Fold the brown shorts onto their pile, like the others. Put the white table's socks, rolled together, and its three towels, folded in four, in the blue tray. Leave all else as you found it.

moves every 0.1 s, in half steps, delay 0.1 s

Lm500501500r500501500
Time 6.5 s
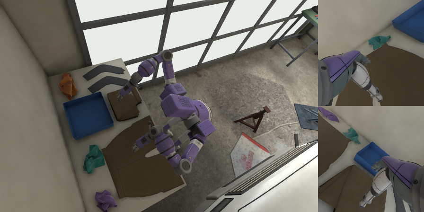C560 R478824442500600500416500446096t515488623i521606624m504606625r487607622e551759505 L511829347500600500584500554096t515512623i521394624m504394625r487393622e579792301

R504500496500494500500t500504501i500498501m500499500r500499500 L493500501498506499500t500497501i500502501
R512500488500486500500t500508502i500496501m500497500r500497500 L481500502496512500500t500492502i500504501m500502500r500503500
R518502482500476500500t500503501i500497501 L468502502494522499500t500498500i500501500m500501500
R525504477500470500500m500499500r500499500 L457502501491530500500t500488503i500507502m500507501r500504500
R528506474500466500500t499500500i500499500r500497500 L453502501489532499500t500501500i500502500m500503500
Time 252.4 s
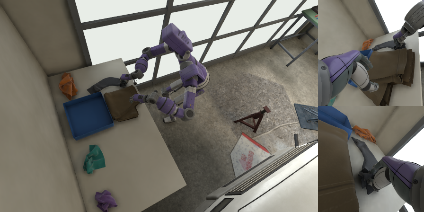C560 R467860504485599503403485521000t516546621i523559625m503557625r487553622e521823570 L500824435484599505593517468051t515486624i521420626m504420626r488419622e598799399

R496480500498500490500m501490495
R496486500499500493500
R498492499500500496500
hold
R500500500
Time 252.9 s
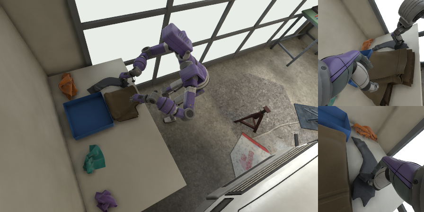C560 R467856504492600502403492521000t514545621i517560625m503557625r487552622e520821569 L500824435484599505593517468051t515486624i521420626m504420626r488419622e598799399

hold
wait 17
R495498502499500493500
R487496503496500485500
R482496505494500477500
R479496505494500472500
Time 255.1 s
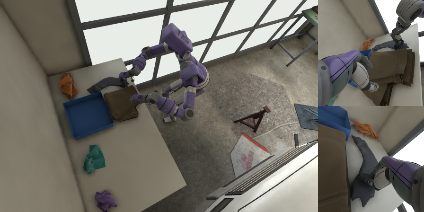C560 R466856504497600501402497521000t514545621i517560625m503557625r487552622e519820568 L500824435484599505593517468051t515486624i521420626m504420626r488419622e598799399

R478498505494500471500t505526486
R476498504494500471500
R478500505494500472500
R477502506492500471500i503477490
R478504505492500471500
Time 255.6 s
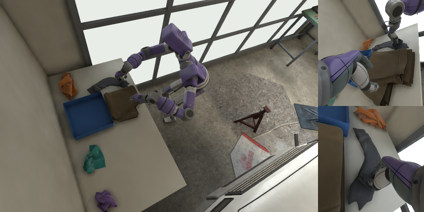C560 R461855505523597496405523520000t514545621i517560626m503557625r487552622e517815564 L500824435484599505593517468051t515486624i521420626m504420626r488419622e598799399

R478508505494500472500m501489495
R478512505494500472500
R478516505494500472500
R483514503495500478500
R490510502498500486500r500499500
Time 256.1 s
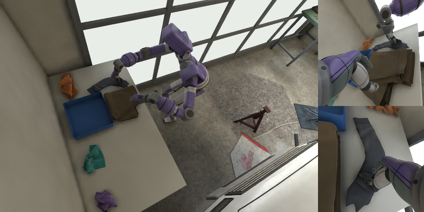C560 R456858506550586489416551517000t516546621i521559626m503556625r487552622e515802549 L500824435484599505593517468051t515486624i521420626m504420626r488419622e598799399

R494506504
hold
hold
hold
R500500500
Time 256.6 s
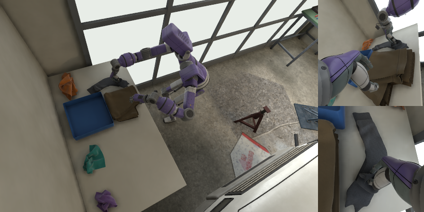C560 R455859506553584489418555517000t516546621i522559626m503556625r487551622e516798544 L500824435484599505593517468051t515486624i521420626m504420626r488419622e598799399

hold
Rt503523488i498479491m501491496r500501500
R498500499t501511496i499486495m501495498r500503500
R496498500t500494502i501497499m501502500r500508500
R496496500t500488503i502501500m501504500r500508500e508464462
R493494501t499486502i500503499m501506500r500508500e508472475
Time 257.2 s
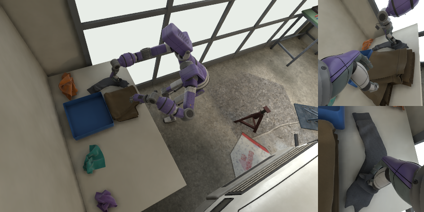C560 R455859507553584489418555517001t516542623i521559626m504557625r487556622e516794540 L500824435484599505593517468051t515486624i521420626m504420626r488419622e598799399

R494490499502500505500t500487502i500506500m500507501r500506500e492506516
R491484500504500511500t500494500i500504500m500504500e488538561
R497476501505500518500t500495500i500505500m500505500r500505500
R504470502505500522500t500498500m500503500
R514470498505500527500t500498500i500503500m500503500r500503500
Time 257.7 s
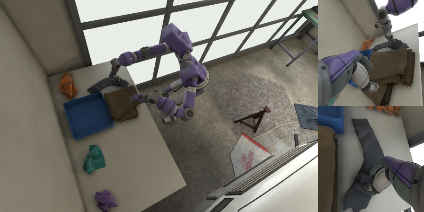C560 R453854506545589491413545518023t515528624i521565625m504566625r487565622e514801553 L500824435484599505593517468051t515486624i521420626m504420626r488419622e598799399

R528480494505500527500r500502500
R538486490506500528500t500499500
R544492488506500528500
R544500488506500528500
R546512489506500528500
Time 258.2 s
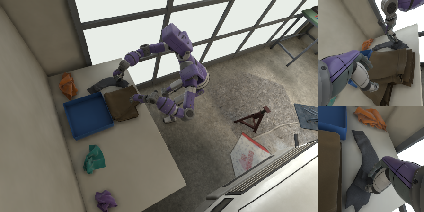C560 R459850505523597496405523520026t515526624i521567625m504568625r487568622e514809564 L500824435484599505593517468051t515486624i521420626m504420626r488419622e598799399

R546524487505498527500
R544530488504498524500e511526514
R534524490503500517500
R521516493502500510500
R510510498
